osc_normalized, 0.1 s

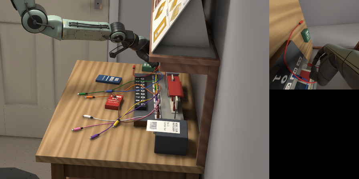R 754 108 94, 68 -31 -66, 42 91 1, 0, tips 22 41 129, 26 64 132, 8 54 76, -14 52 67. Camera 402 -1720 866, 12 89 -44, 99 -11 5

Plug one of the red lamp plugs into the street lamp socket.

[0.007, -0.002, -0.009, 0.000, 0.000, 0.000, 0.99, 0.000, 0.000, 0.000, 0.000, 0.000, 0.000, 0.000, 0.000, 0.000, 0.000, 0.000, 0.000]
